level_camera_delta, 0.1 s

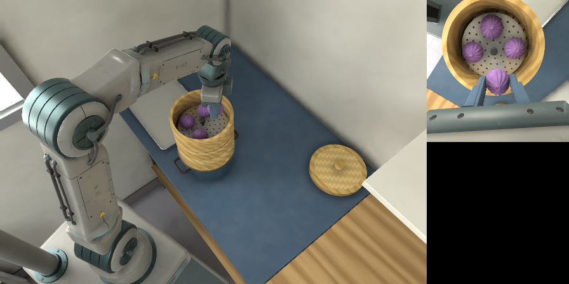R -35 746 552, 0 100 0, 13 0 99, 39. Camera 1042, -5 86 51, 100 5 0

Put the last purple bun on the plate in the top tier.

R504500495499500500499
